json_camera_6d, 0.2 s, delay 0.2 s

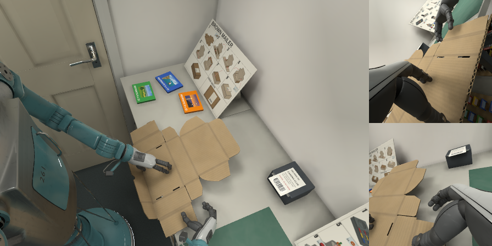R 37 311 869, -43 -30 85, 90 -25 36, 69, tips 15 5 125, 21 89 125, 4 89 125. L -117 189 987, 31 48 82, -94 3 34, 94, tips 15 8 124, 21 -96 127, 4 -105 125. Base. Camera 1781, 2 -61 -79
{"right": {"position": [0.037, 0.311, 0.869], "rotation": [-0.106, -0.920, -0.378, 0.898, -0.252, 0.362], "gripper": 0.069, "thumb": [0.015, 0.005, 0.125], "index": [0.021, 0.089, 0.125], "middle": [0.004, 0.089, 0.125]}, "left": {"position": [-0.117, 0.189, 0.987], "rotation": [-0.145, 0.876, -0.460, -0.939, 0.025, 0.343], "gripper": 0.094, "thumb": [0.015, 0.008, 0.124], "index": [0.021, -0.096, 0.127], "middle": [0.004, -0.105, 0.125]}, "base": [0.000, 0.000, 0.000]}

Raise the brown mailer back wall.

{"right": {"position": [0.018, 0.268, 0.906], "rotation": [-0.096, -0.920, -0.381, 0.897, -0.246, 0.367], "gripper": 0.069, "thumb": [0.015, 0.005, 0.125], "index": [0.021, 0.089, 0.125], "middle": [0.004, 0.090, 0.126]}, "left": {"position": [-0.117, 0.192, 0.998], "rotation": [-0.133, 0.889, -0.439, -0.923, 0.051, 0.382], "gripper": 0.077, "thumb": [0.016, -0.010, 0.127], "index": [0.021, -0.090, 0.128], "middle": [0.005, -0.098, 0.126]}, "base": [0.000, 0.000, 0.000]}
